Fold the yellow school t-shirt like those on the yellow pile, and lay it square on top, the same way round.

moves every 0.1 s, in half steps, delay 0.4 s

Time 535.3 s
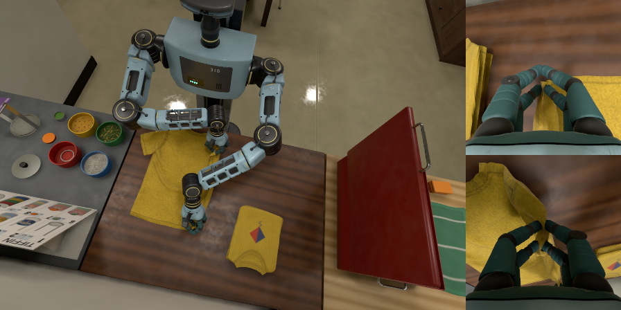C567 R508725350506599488589489455000t518492631i519507632m481502630r481487630e429676359 L488733267503583444403517520000t519503632i519493633m481491633r481508632e550665335

R439512515497534493500 L469506509496500491500
R441522517498534491500 L470508507498500491500
R443530516498534491500 L472512508497500493500
R445538516498534491500 L472516508497500493500
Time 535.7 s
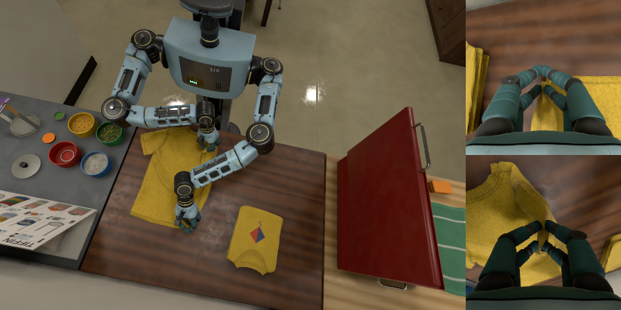C567 R499724352509599485581484443000t518492631i519507632m481502630r481487630e420677361 L482733268506582443404521520000t518503632i519493633m481491633r481508632e544666336

R449542515498532491500e440518537 L473518508496500493500
R454548514498530491500 L478518507497500493500
R460552511497526493500 L482520506497500493500
R465554508499524494500 L487520505497500493500
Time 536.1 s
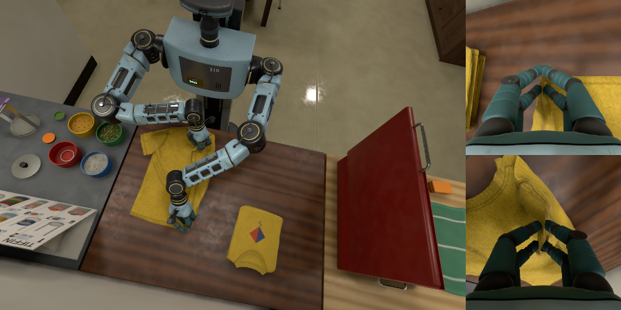C567 R490728354510598482568480429000t518492631i519507632m481502630r481487630e409680365 L478734269510581442405525519000t519503632i519493633m481491633r481508632e537667337

R470552507499520494500 L487520505
R480538508499514496500 L493514504
R488522506499508498500 L497508505
hold
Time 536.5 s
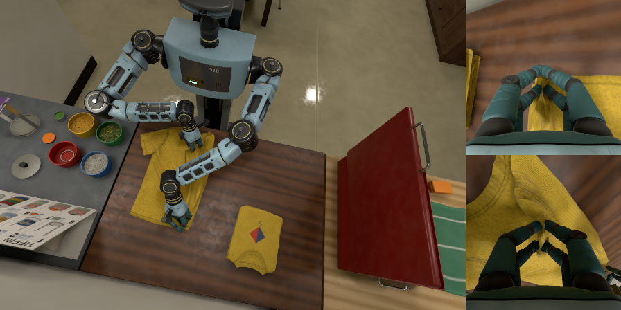C567 R482736356512597479554476419000t518492631i519507632m481502630r481487630e401684372 L474738269513580441406529519000t519503632i519493633m481491633r481508632e530670339

hold
hold
hold
hold
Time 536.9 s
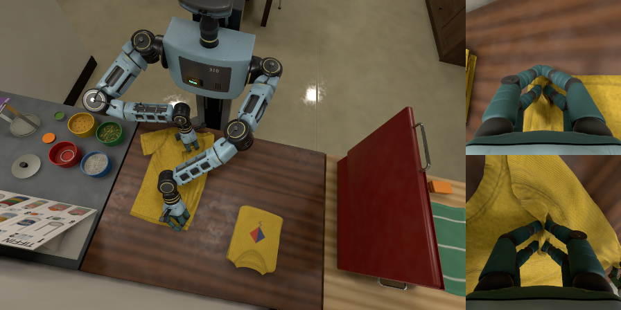C567 R479742356513597478547474416000t518492631i519507632m481502630r481487630e396687376 L472740270514579440407531518000t519503632i519493633m481491633r481508632e527673341

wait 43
Li500540468
R499500504505500503500t500522487i500465475m500473479r500531481 L500500502501500506500t500478485i500536473m500535474r500467476
R499500506511500507500t500507495i500485489m500492492r500515492 L496500501503500513500t500495494i500516488m500516489r500486490
R498500508516502510500t500490500i500509498m500514500r500496500 L496500501503500521500t500514499i500491497m500493497r500508498
R498500508518502510500t500486500i500516499m500520501r500490501 L496500501505500524500t500518500i500483499m500486499r500515500
R498502510518502510500t500484501i500519500m500522502r500486502 L495500503504500526500t500516501m500483500r500517501
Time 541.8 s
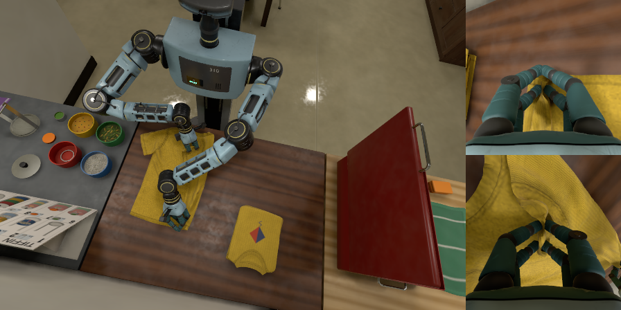C567 R479742356513597478547474416000t518492631i519507632m481502630r481487630e396687377 L472740270514579440407531518000t519503632i519493633m481491633r481508632e527673341

R498502510516500510500t500492500i500512500m500513501r500491501 L493500503505500524500m500489501r500512501
R493502515514500509500t500498500i500504500m500505500 L488500506504500519500t500504500m500496500r500505500
R492500519 L484500507503500515500r500501500
R488500524507500504500m500499500 L482500506500500510500r500499500
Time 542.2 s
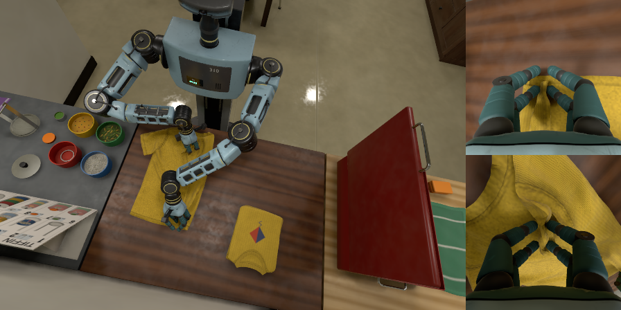C567 R478742358508599486547484413018t518481631i519516631m481515630r481483630e398687375 L471741270506581442404520519016t519517631i519485631m481484631r481516631e530672340

R488500526505500503500 L478498507498500510500
R488500526505500503500r500501500 L478498507498500508500
R488500524505500503500 L478498507498502508500
R488500524505500503500 L480500508498502508500
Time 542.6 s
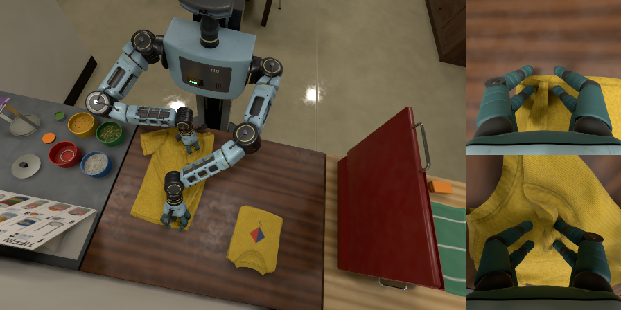C567 R477743360503600493548492413030t518477631i519523631m481524631r481476631e399687374 L469741270497582444402510519030t519523631i519477631m481477631r481524631e534673339

R486500524505500503500 L480500508498500508500
R488500526505500503500 L478500507500500508500
R486496524505498503500 L480496508500500508500
R487478511505494503500 L484482507500500508500
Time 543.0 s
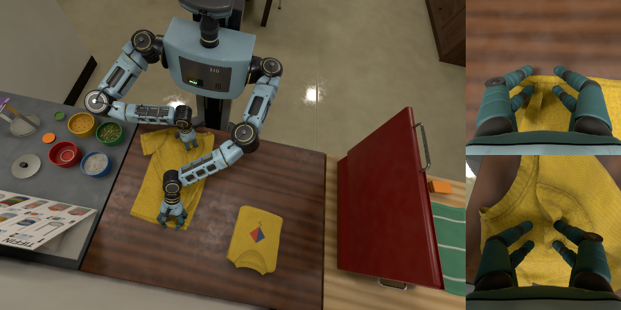C567 R475743364502600496548496412030t518477631i519523631m481523631r481477631e398687375 L465741271493582443402506519030t519523631i519477631m481477631r481523631e533673339

R486458497503490503500 L490466506500500510500
R485442484502486500500 L494452507500500510500
R484436480500484500500 L499448506502500511500
R485434478500484500500e486458497 L498446508502500511500
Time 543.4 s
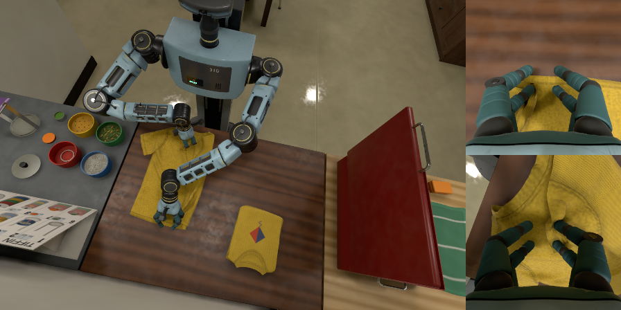C567 R472743367500600499548499413030t518477631i519523631m481523631r481477631e397687376 L461741272490581443402501519030t519523631i519477631m481477631r481523631e531674340

R486438480500484500500 L499450506502500511500
R491454486 L499462506
R496474493
hold
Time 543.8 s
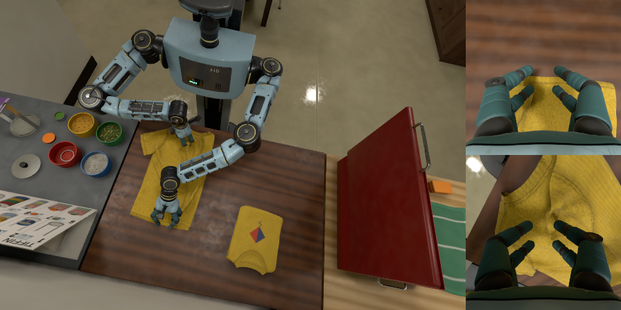C567 R470734365500600500555500416030t518477631i519523631m481523631r481477631e395683376 L460734273485581443402496519030t519523631i519477631m481477631r481523631e534671338

hold
hold
hold
R471494483498490501500t500499500i500501500m500501500r500499500 L525488526507500497500t500501500i500499500m500499500r500501500
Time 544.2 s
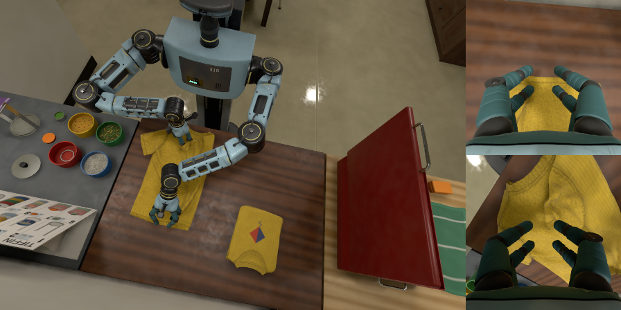C567 R468727363500600500560500420030t518477631i519523631m481523631r481477631e393678376 L460728273482581443402492519030t519523631i519477631m481477631r481523631e537668337

R439488463493482503500 L546480548512500494500
R413482449491476504500 L567472567516500491500
R404480445490474506500 L573470574519502490500
R402480445490472506500 L575468577521502490500
R400480442490472506500 L577468577521502490500
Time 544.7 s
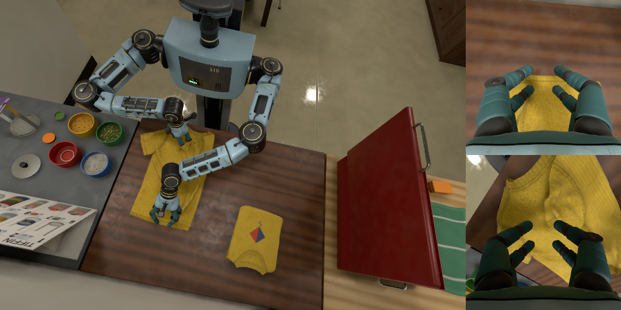C567 R466726361500600500562500421031t518476631i519523631m481523631r481477631e393678376 L461728275483581445402492519031t519524631i519477631m481476631r481523631e538667337

R400480442488472506500 L577470577521500490500
R400480442488472506500 L577470577521500488500
R402480443488472506500 L577470577521500488500e564472509
R407480440488474506500 L572472578521502488500e559470512
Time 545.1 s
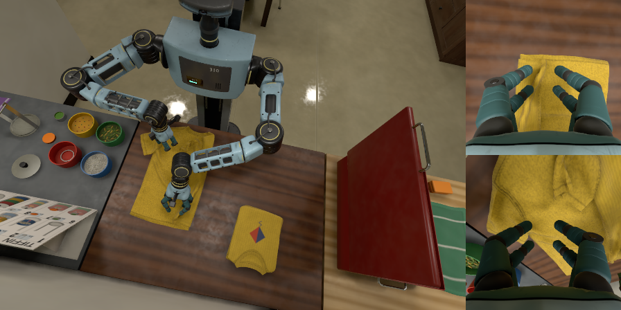C567 R450724352498600495572497431032t518476631i519524631m481524631r481476631e383674386 L472723286486587453402495520032t519524631i519476631m481476631r481524631e550662335

R431488427486476507500e493486515 L552480578521506490500e543478510
R457494410483478510500 L527490580520512492500e525490506
R481500397479478512500 L508498580522518495500
R491504389476480513500 L500502578521520497500
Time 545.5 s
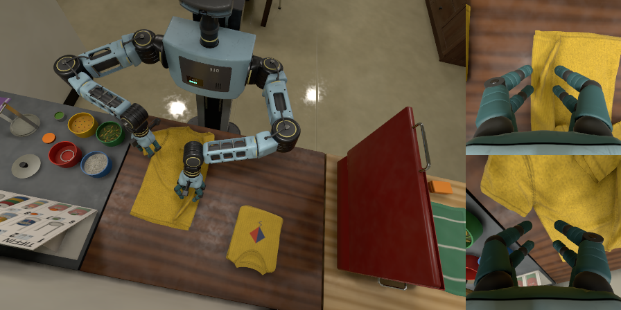C567 R434720343498599489582495444032t518476631i519524631m481524631r481476631e377670396 L484718299491592462402498520032t519524631i519476631m481476631r481524631e562658335

R495504388475480513500 L498504580521522497500
R497504388475480513500 L498504582521522497500
R497504390475480513500 L495504583521522497500
R497504390475480513500 L496504581521522499500
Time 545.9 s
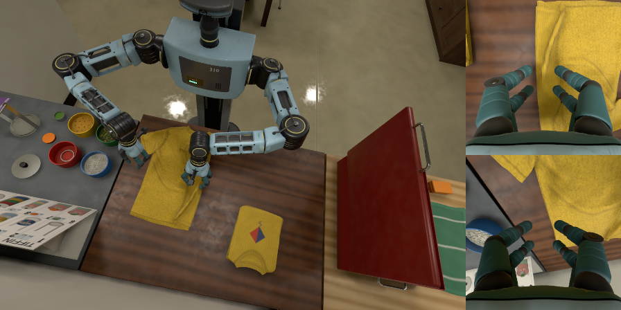C567 R426720328495598480589495455032t518476631i519524631m481524631r481476631e376669396 L489717311492596472403499526032t519524631i519476631m481476631r481524631e568655337

R497504390475480513500 L496504579521522499500
R497504388475480513500 L496504579521522499500
R497504388475480513500 L496504581521520497500
R498504395475482513500e539506458 L495504577521520499500
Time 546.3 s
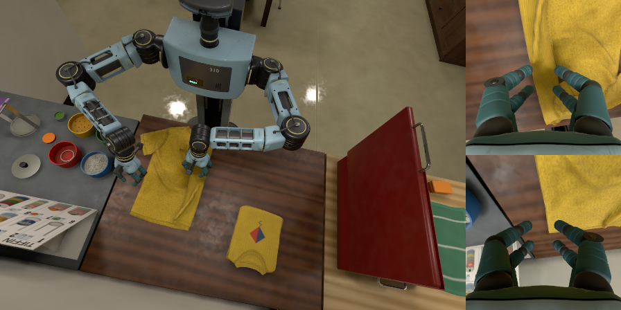C567 R425720310492594467594496466032t518476631i519524631m481524631r481476631e381670388 L488718324491598484407497537032t519524631i519476631m481476631r481524631e569656337

R499504424e530502468 L497504557515514499500
R501502459487492505500 L499502531508508500500
L501500513
hold
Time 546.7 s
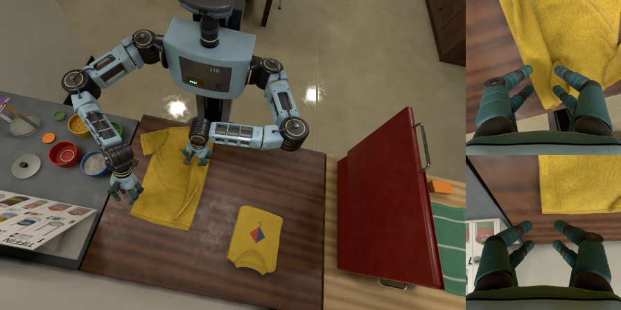C567 R423721291490588454597499476032t518476631i519524631m481524631r481476631e386672381 L487719337491600496412494548032t519524631i519476631m481476631r481524631e569658337

hold
R504498501500500500500
hold
R502498500
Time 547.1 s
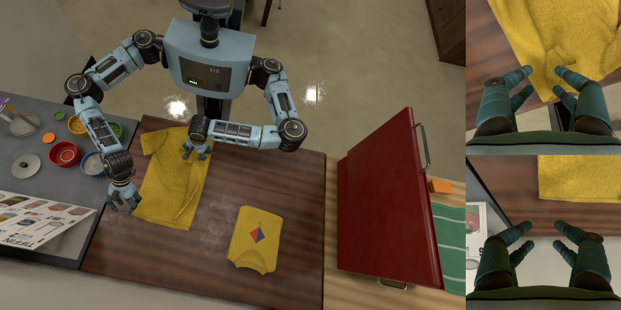C567 R423722284489585448598501481032t518476631i519524631m481524631r481476631e389672378 L487719342491600502415492552032t519524631i519476631m481476631r481524631e568659336

hold
R501500502 L486500509497506503500
R501504502 L458504523492514508500
R502508500 L432510536487522513500
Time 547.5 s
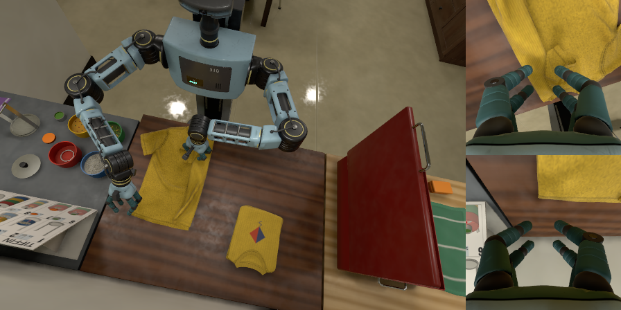C567 R423722284490585448598500481032t518476631i519524631m481524631r481476631e389672378 L487719342491600502415491552032t519524631i519476631m481476631r481524631e568659336

R500510500 L416512544484528517500
R500510500 L411514547484530517500
R502510500 L411512547483530519500
R502510499 L411512547483530519500e428506500
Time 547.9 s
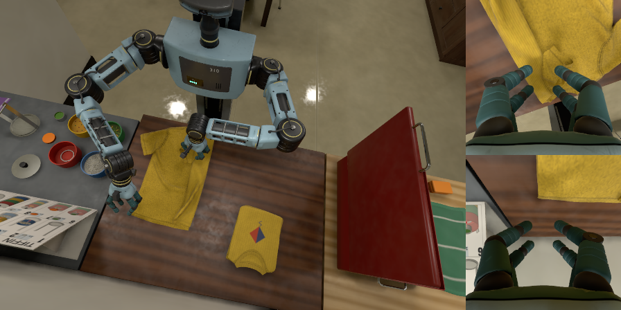C567 R423722284490585448598501481032t518476631i519524631m481524631r481476631e389672378 L483719344489599500417491555032t519524631i519476631m481476631r481524631e566659336

R502510499 L412512545483530521500e427506504
R502510499500502498500 L410512545483530521500e429504506
R502510500 L409514547483530521500
R502510500 L410516545484528517500
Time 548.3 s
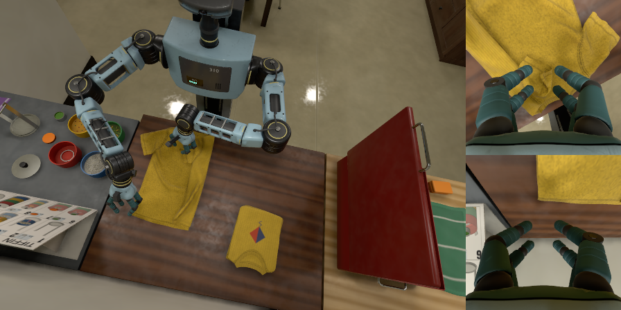C567 R423724283490585448598500481032t518476631i519524631m481524631r481476631e390673378 L469722351480598494428490569032t519524631i519476631m481476631r481524631e555660335

R502510500500500500500 L410516543485526513500
R502512499 L409518540485524511500
R504512499 L409518539486522509500
R504512499 L409520539488522507500
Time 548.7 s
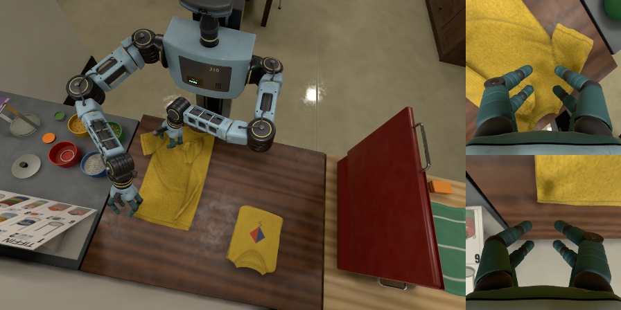C567 R423726283490585448598500480032t518476631i519524631m481524631r481476631e390673377 L454724358469594489442490580032t519524631i519476631m481476631r481524631e543661336

R502512499 L409520537488522507500
R502512499 L409520537488522507500
R502512499 L409520537486522507500
R502510500 L425516532488518507500
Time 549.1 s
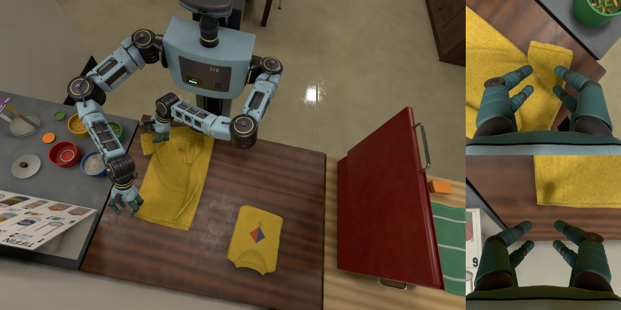C567 R423728282490585448598500480032t518476631i519524631m481524631r481476631e391674377 L439727364462592486453494588032t519524631i519476631m481476631r481524631e529663339

L452510522
hold
hold
hold
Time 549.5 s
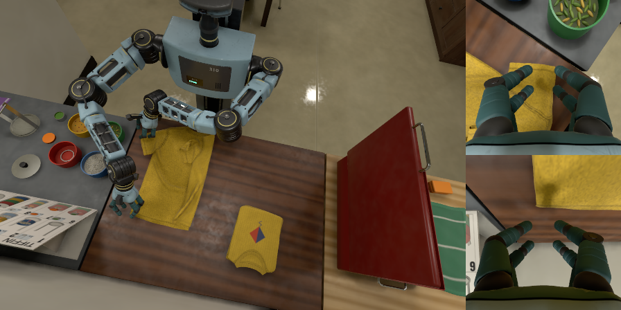C567 R423730282490585448598500480032t518476631i519524631m481524631r481476631e391675377 L424730370458590486464498593032t519524631i519476631m481476631r481524631e517665346

hold
hold
hold
hold
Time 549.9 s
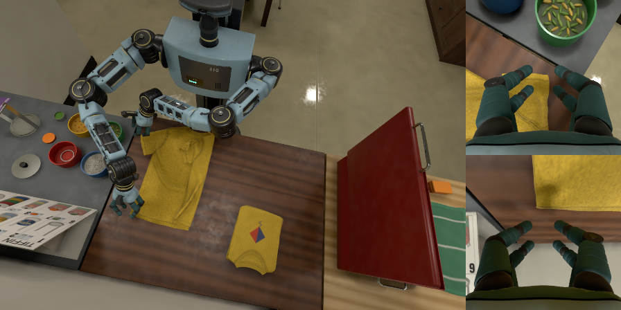C567 R423731282490585448598500480032t518476631i519524631m481524631r481476631e391675377 L419731372456588485468500595032t519524631i519476631m481476631r481524631e512666349

L502500499
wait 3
R503510503 L501510502
R503522505 L501520502
R503532505 L500530502
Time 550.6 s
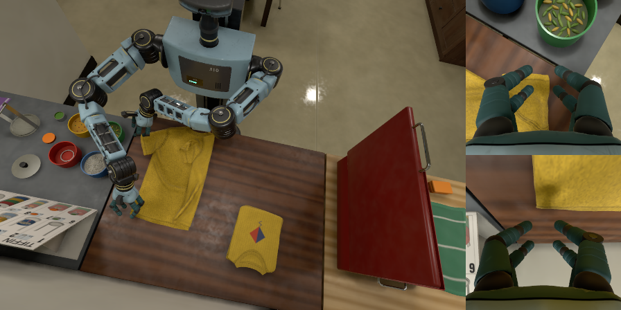C567 R423731282490585448598500480032t518476631i519524631m481524631r481476631e391675377 L419731372456588485468500595032t519524631i519476631m481476631r481524631e512666349

R503534503 L500534502
R503536503 L500536502
R503536503 L500536502e501532504
R503536503 L500534500e499536506
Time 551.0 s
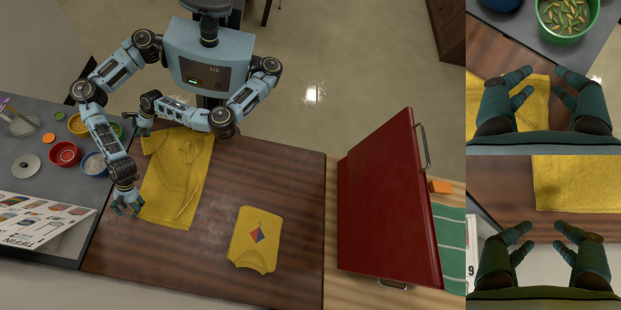C567 R423733282490585448598500480032t518476631i519524631m481524631r481476631e392676377 L419733372456588485468500595032t519524631i519476631m481476631r481524631e512667350

R503534505500498500500 L501532502e503540505
R503524503 L501524502e501528504
Le501518502
hold
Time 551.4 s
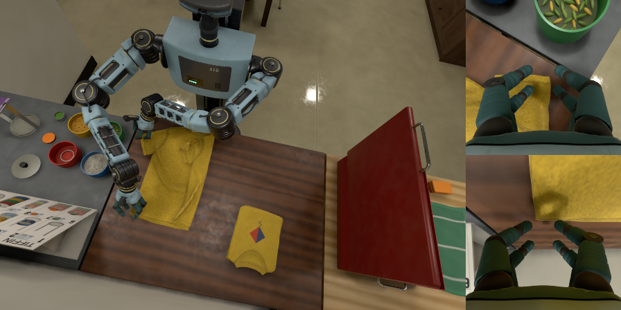C567 R423739282490585448598500480032t518476631i519524631m481524631r481476631e392678377 L419739372456588485468500595032t519524631i519476631m481476631r481524631e511670351

hold
R501498502 L502498500
hold
hold
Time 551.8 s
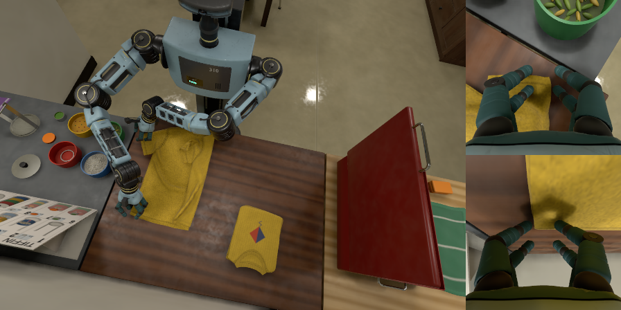C567 R424743282490585448598500481032t518476631i519524631m481524631r481476631e393681377 L418743372456588485468500595032t519524631i519476631m481476631r481524631e511675351

L502500500
R502500500
L502502500
hold
hold
L501500502
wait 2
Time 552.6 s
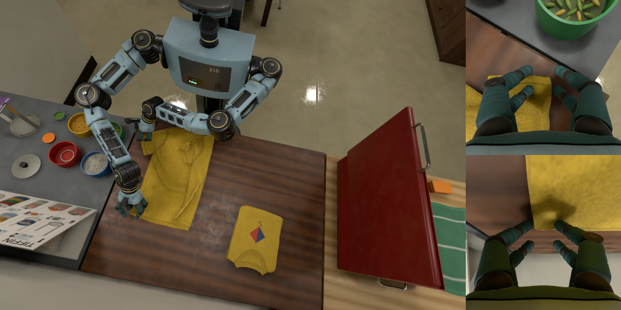C567 R424743282490585448598500481032t518476631i519524631m481524631r481476631e393681377 L418743372456588485468500595032t519524631i519476631m481476631r481524631e511676351

R502500500t500504500i500495500m500495500r500505500 L502498500t500495500i500506500m500505500r500495500
R504500501 L502498499
R506500499t500504500m500495500 L503498497t500495500i500506500m500505500r500495500
R508498500t500504500i500495500m500495500r500504500 L503498495t500495500i500506500m500505500r500495500
R508498500t500504500i500495500m500495500r500504500 L503500495t500495500i500506500m500505500r500495500
R508500500t500504500i500495500m500495500r500504500 L505500495t500495500i500506500m500505500r500495500
R508500500t500504500i500495500m500495500r500504500 L505500495t500495500i500506500m500505500r500495500
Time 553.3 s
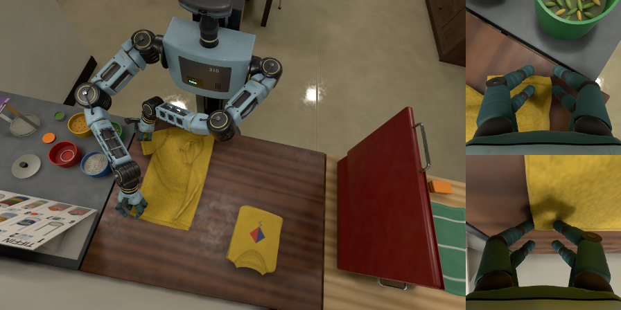C567 R424743282490585448598500481026t518479631i519521631m481521631r481479631e393681377 L418744371456588485468500595024t519521631i519480632m481479631r481521631e511676351

R508500500t500504500i500495500m500495500r500504500 L505498495t500495500i500506500m500505500r500495500
R508500500t500504500i500495500m500495500r500504500 L503498495t500495500i500506500m500505500r500495500
R508500500t500504500i500495500m500495500r500504500 L503498495t500495500i500506500m500505500r500495500
R508500500t500504500i500495500m500495500r500504500 Lt500495500i500506499m500505500r500495500
